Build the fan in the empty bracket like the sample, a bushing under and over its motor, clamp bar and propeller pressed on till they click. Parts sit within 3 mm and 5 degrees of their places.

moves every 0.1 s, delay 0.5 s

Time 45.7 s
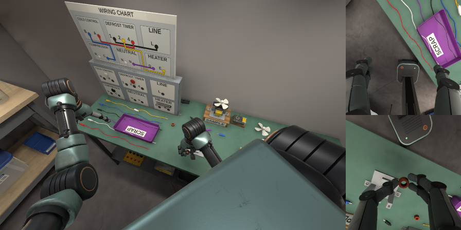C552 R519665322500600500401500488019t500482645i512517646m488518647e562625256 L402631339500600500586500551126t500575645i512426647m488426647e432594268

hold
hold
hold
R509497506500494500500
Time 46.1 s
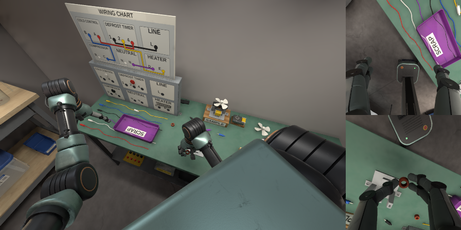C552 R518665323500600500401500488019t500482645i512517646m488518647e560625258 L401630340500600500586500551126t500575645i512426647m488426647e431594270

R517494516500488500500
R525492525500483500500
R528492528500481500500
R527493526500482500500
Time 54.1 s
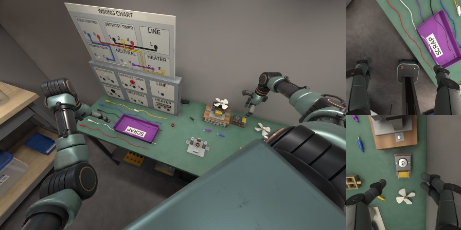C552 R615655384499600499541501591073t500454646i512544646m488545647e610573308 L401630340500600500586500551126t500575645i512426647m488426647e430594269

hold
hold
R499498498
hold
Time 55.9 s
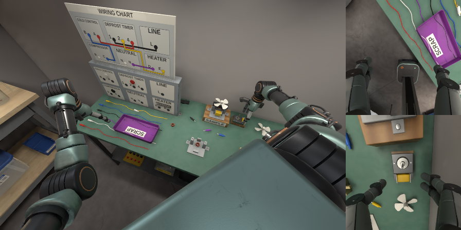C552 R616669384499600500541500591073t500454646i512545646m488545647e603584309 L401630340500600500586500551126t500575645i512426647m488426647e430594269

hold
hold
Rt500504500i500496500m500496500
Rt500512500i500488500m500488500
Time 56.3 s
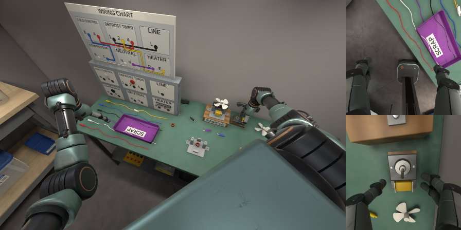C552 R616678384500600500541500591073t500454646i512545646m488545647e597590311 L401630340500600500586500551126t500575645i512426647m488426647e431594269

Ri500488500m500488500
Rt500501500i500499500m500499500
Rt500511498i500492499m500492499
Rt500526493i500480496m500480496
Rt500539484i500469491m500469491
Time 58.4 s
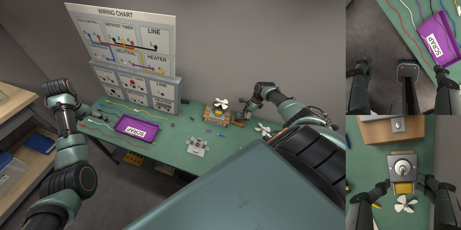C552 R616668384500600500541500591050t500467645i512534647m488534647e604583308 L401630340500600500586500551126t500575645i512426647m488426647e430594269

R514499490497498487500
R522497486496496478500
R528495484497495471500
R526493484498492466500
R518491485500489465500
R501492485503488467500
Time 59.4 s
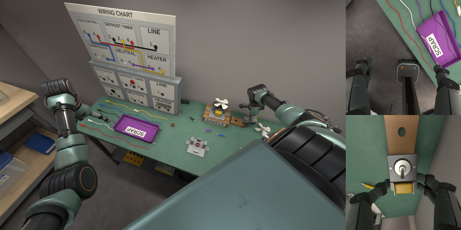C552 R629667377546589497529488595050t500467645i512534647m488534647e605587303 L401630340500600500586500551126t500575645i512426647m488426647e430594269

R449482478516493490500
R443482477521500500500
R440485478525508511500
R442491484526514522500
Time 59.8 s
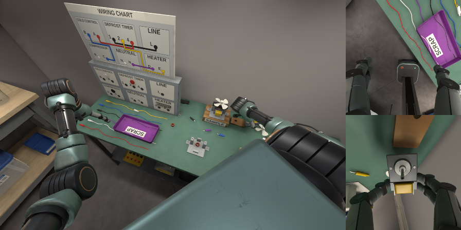C552 R622665372574565514505474597050t500466645i512534647m488534647e603597293 L401630340500600500586500551126t500575645i512426647m488426647e430594269

R446498488523518530500
R447502490519522535500
R447502490515524536500
R444500487513527537500
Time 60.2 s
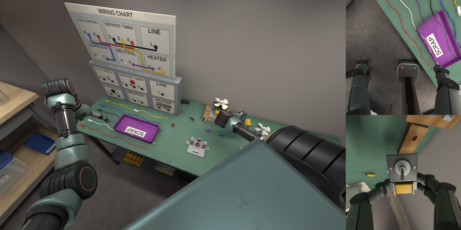C552 R604659365579554530496455589050t500466645i512533647m488534647e599605283 L401630340500600500586500551126t500575645i512426647m488426647e430594269

R445497483509528536500
R449494480506528532500
R455492479502528528500
R461491477499527524500
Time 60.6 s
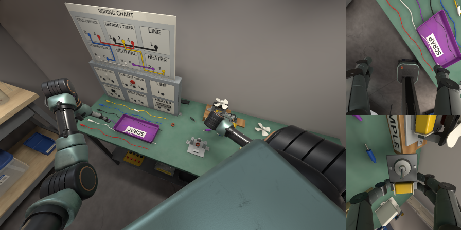C552 R578659359559574532545436563050t500466645i512533647m488533647e594610280 L401630340500600500586500551126t500575645i512426647m488426647e431594269

R465490476498526520500
R470490475496525516500
R472489474495525515500
R477489476495522512500
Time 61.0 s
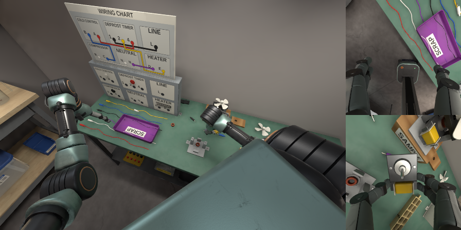C552 R556658353531592525588462530050t500466645i512533647m488534647e594610282 L401630340500600500586500551126t500575645i512426647m488426647e431594269

R481491479495520509500
R487493483495516506500
R490495487496512505500
R494502492498507503500
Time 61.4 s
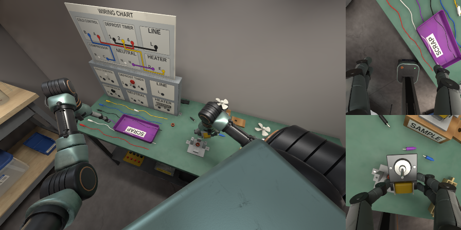C552 R542655343512598513599488495050t500466645i512534647m488534647e593610282 L401630340500600500586500551126t500575645i512426647m488426647e431594269

R497511496
R499519497
R500523498
R500522498
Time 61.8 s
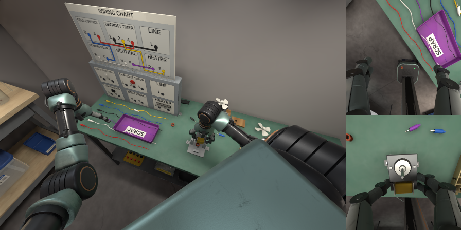C552 R535653335503600504595499469050t500467645i512534647m488534647e592611282 L401630340500600500586500551126t500575645i512426647m488426647e431594269

R500516498
R500508499
R500502499
hold
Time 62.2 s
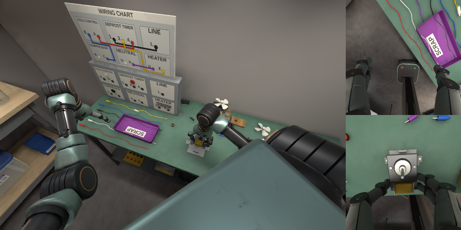C552 R533657334501600502594500466050t500467645i512534647m488534647e590613278 L401630340500600500586500551126t500575645i512426647m488426647e431594269

hold
hold
hold
hold
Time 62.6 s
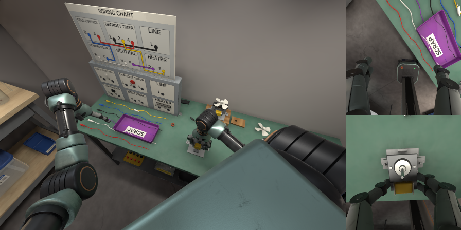C552 R533665334501600502594500466050t500467645i512534647m488534647e587616274 L401630340500600500586500551126t500575645i512426647m488426647e431594269

R501498499
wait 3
R499498499
R500500500501501499500
R500506500
R500513499
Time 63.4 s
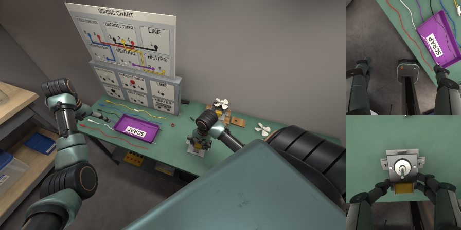C552 R534665334501600502594500466050t500467645i512534647m488534647e587615274 L401630340500600500586500551126t500575645i512426647m488426647e431594269

R500516498
R499515498
R499511498
R500509499
R500507499
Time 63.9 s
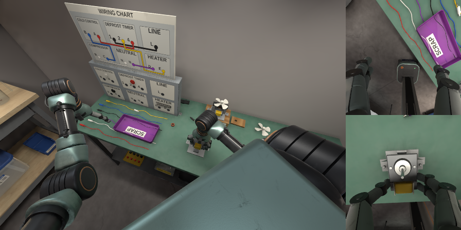C552 R534668334502600503594500465050t500467645i512534647m488534647e585617273 L401630340500600500586500551126t500575645i512426647m488426647e431594269

R500506499
hold
hold
R501500499
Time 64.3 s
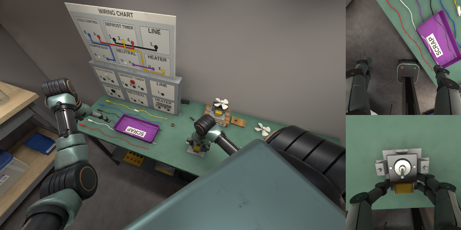C552 R534674334502600503594500465050t500467645i512534647m488534647e582618270 L401630340500600500586500551126t500575645i512426647m488426647e431594269

hold
R500501499t500518496i500484496m500485497
Rt500506499i500495499m500495499
Rt500499500i500501500m500501500
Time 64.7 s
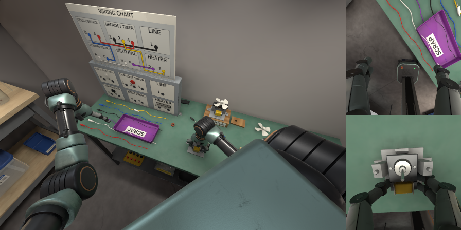C552 R534676335502600503594500465050t500467645i512534647m488534647e582619270 L401630340500600500586500551126t500575645i512426647m488426647e431594270

R501500499t500498500i500502500m500502500
Rt500497500i500503500m500503500
Rt500497500i500504500m500504500
Rt500494500i500505500m500505500
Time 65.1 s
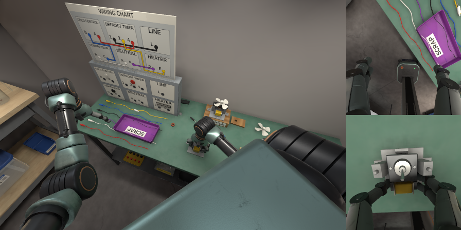C552 R534677335502600503594500465051t500466645i512534647m488534647e582619270 L401630340500600500586500551126t500575645i512426647m488426647e431594270

Rt500495500i500504500
Rt500497500
hold
R500497499
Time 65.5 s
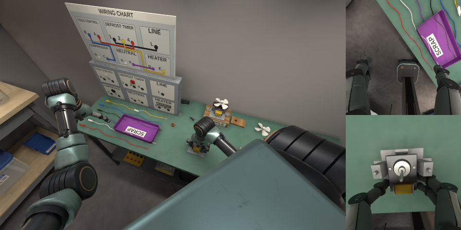C552 R534677334502600503594500465058t500462645i512537647m488537647e582619269 L401630340500600500586500551126t500575645i512426647m488426647e431594269

R500488499
R500477499t500504500i500496500m500496500
R499469499t500512500i500488500m500488500
R497466500499498500500t500512500i500488500m500488500
R486468504499491500500t500511500i500489500m500489500
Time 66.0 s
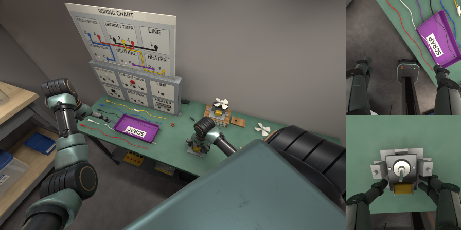C552 R534677334502600503594500465065t500458645i512540647m488540647e582619270 L401630340500600500586500551126t500575645i512426647m488426647e431594270

R473472511499483500500t500510498i500492499m500492499
R461486518498476500500t500502500i500497500m500497500
R455498525498471500500t500509498i500493498m500493498
R458505532498470500500t500520493i500484495m500484495
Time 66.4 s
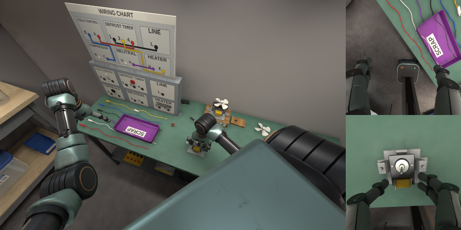C552 R534668334502600503594500465052t500465645i512534647m488534647e585616274 L401630340500600500586500551126t500575645i512426647m488426647e431594270

R464505540499470500500t500499501i500501501m500501501
R472504543500473500500i500506502m500506502
R477504543501476501500t500488504
R481503542501479501500
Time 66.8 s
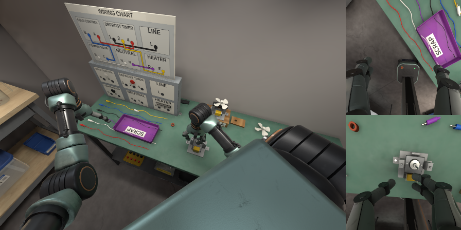C552 R522659340501600501600499490034t500474645i512525646m488525646e564624280 L401630340500600500586500551126t500575645i512426647m488426647e431594270

R483503538501481501500
R485505532501484500500
R487507527501486500500
R490509522501489500500
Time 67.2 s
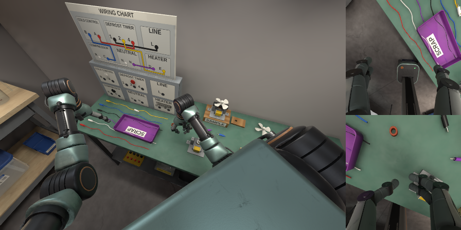C552 R508662357501600499595500530029t500477645i512523646m488523646e547622293 L401631340500600500586500551126t500575645i512426647m488426647e431594269

R492511517501491500500
R495513511501494500500
R497513506500496500500
R499512503
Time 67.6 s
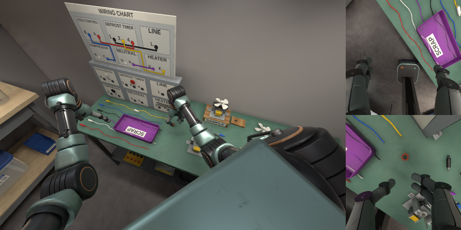C552 R501664372500600499584500553034t500474646i512525646m488525646e538617304 L401630340500600500586500551126t500575645i512426647m488426647e431594269

R499509500
R500506498
hold
hold
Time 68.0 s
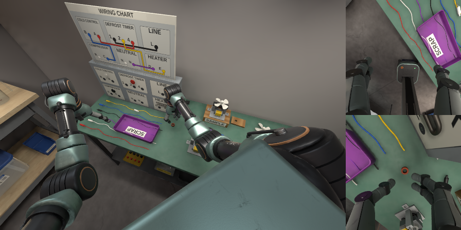C552 R498669379501600500578500563034t500474646i512525646m488525646e535614308 L401630340500600500586500551126t500575645i512426647m488426647e431594269

R500499499
hold
hold
R501507499501500501500
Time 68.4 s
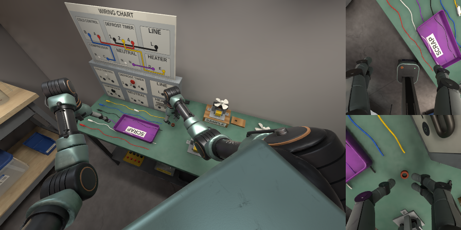C552 R498673379501600499577500564034t500474646i512525646m488525646e534613308 L401630340500600500586500551126t500575645i512426647m488426647e431594269

R502515498
R503518498
R501516499
R500513499
R500510499
R500505499
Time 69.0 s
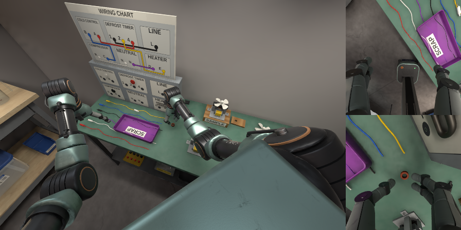C552 R498675379500600500577500564034t500474646i512525646m488525646e535614308 L401630340500600500586500551126t500575645i512426647m488426647e431594269

hold
hold
Rt500504500i500496500m500496500
Rt500505500i500490500m500490500
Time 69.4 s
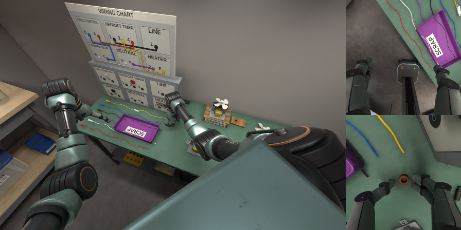C552 R498682379500600500577500564034t500474646i512525646m488525646e534614308 L401630340500600500586500551126t500575645i512426647m488426647e431594269

Rt500505500i500494500m500494500
Rt500505500i500495500m500495500
Rt500505500i500497500m500497500
Rt500502500i500499500m500499500
Rt500505498i500496499m500496499
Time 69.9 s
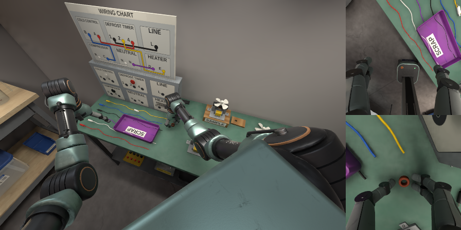C552 R498683379500600500577500564030t500476646i512523646m488523646e534614308 L401630340500600500586500551126t500575645i512426647m488426647e431594269

Rt500507497i500494498m500494498
R500497499t500505497i500495498m500495498
R500488499t500505498m500494498
R501478498m500495498
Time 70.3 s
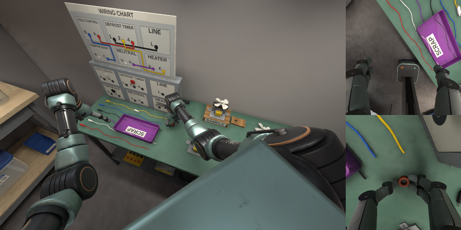C552 R498683379500600500577500564018t500481646i512517647m488517647e534614308 L401630340500600500586500551126t500575645i512426647m488426647e431594269

R504474492i500496499
R507477487t500506498
R509486484t500507498i500495499m500495499
R508493486t500508497m500494498
